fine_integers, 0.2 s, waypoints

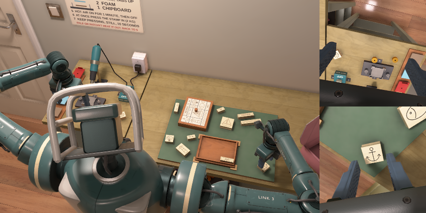R 359 -442 68, 0 0 -100, 81 -59 0, 43. L 343 309 238, 0 0 -100, 0 100 0, 110. Base. Camera -354 -290 1183, 61 22 -77, 27 -96 -6
35908,-44215,6764,28014,14181,-96,4269,34277,30930,23765,-15,31408,-2,11000,0,0,0

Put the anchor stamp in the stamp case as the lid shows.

35932,-44117,5514,27989,14203,-96,4269,34276,30926,23766,-13,31410,2,11000,3,-16,-1
